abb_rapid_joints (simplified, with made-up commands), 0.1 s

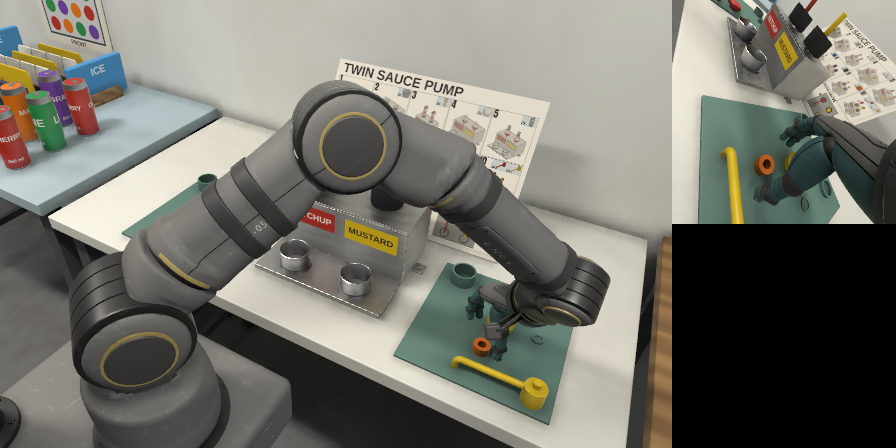R joints 36 46 -22 89 60 66 -127, 417 -281 42, 0 0 -100, 76 64 0, 66, tips 13 0 105, 20 79 105, 5 79 106. Torso joints 534. Base. Camera -136 -322 616, 70 38 -60, 49 -87 2
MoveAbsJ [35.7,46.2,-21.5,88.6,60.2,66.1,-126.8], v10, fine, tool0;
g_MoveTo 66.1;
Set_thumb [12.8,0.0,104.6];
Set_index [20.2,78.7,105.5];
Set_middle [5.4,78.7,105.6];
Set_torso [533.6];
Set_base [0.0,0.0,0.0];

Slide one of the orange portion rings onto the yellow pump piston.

MoveAbsJ [36.7,49.5,-20.2,88.0,61.6,64.2,-129.1], v150, fine, tool0;
g_MoveTo 45.0;
Set_thumb [12.7,11.3,104.6];
Set_index [20.2,67.2,105.5];
Set_middle [5.4,66.8,105.6];
